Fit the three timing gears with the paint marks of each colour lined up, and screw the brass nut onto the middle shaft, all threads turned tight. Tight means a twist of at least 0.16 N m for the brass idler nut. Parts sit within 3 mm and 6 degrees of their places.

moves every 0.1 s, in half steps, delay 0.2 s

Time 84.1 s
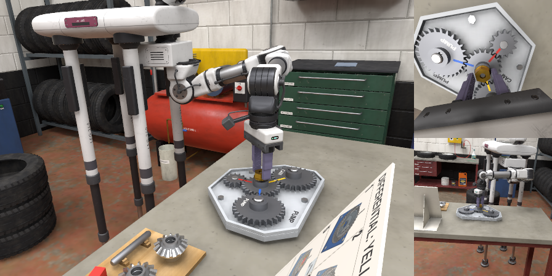C520 R532591428500600500465500594030e555531515

R500500500500504500500
R500500500500540500500
R500500500500586500500
R500500500500616500500
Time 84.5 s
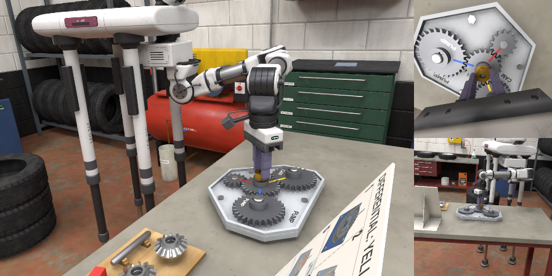C520 R532591428500600500474500597029e555532515

R499500501500624500500
R499500501500626500500
R500500503500626500500
R500500503500626500500
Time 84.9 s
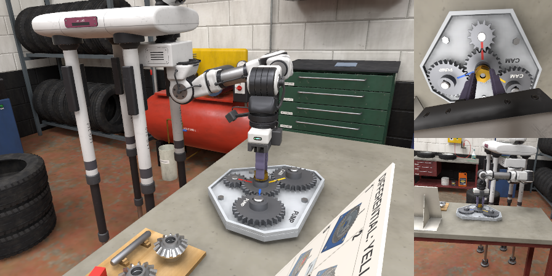C520 R532591427500600500563500578029e556536514

R500500503500626500500
R500500503500626500500
R502500504499624501500
R502500504499624501500
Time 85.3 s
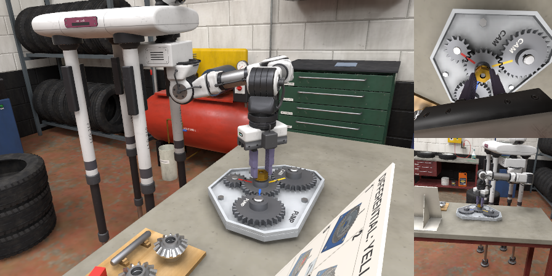C520 R532592427500600500599500512029e556540513

R502500504499626501500
R503500503500626500500
R503500503500624500500
R504500504500624500500
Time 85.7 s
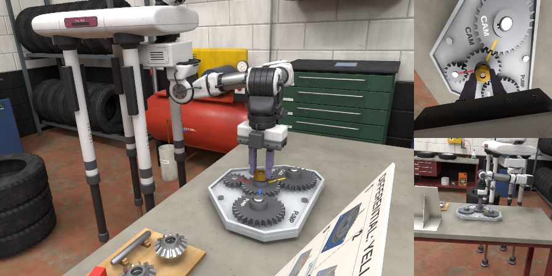C520 R531592427500600500565500424029e557543513

R504500504500626500500e503520500
R506500503500626500500
R506500503500624500500
R504500501500624500500
